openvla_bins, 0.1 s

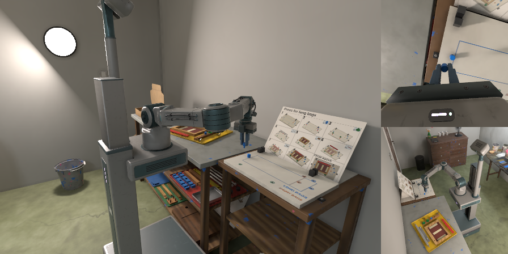R 295 87 1158, 6 94 35, 76 18 -63, 16. Base. Camera 522, -1 -96 -29

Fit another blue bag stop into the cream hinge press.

140 133 110 128 132 130 1 128 128 128
